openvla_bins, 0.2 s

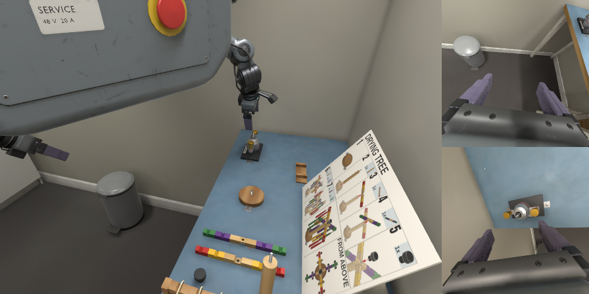R 128 -120 937, 16 58 80, -31 80 -51, 94. L -553 22 760, 39 37 84, 87 14 -47, 94. Camera 587, -3 -85 -53

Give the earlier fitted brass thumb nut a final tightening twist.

done
